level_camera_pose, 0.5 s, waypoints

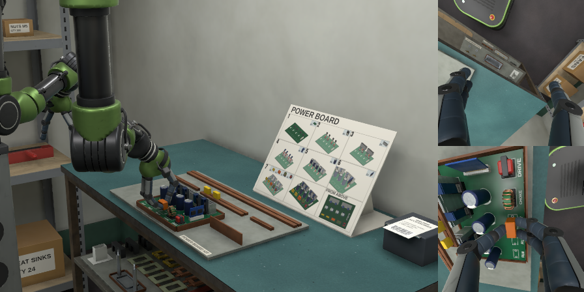R -157 598 1508, 14 98 10, -81 18 -56, 12, tips 0 -14 144, 12 15 146, -12 15 146. L -489 480 1733, 0 100 0, -89 0 46, 126, tips 0 75 145, 12 -74 147, -12 -74 147. Base. Camera 654, 0 28 96, 100 0 0
R461650627514598510419518444012t500500500i500500500m500500500 L378620683500600500411500546126t500500500i500500500m500500500 B500500500

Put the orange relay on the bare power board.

R461651627514599510419517445000t500507498i500493498m500495498 L378620683500600501411500545126 B500499500
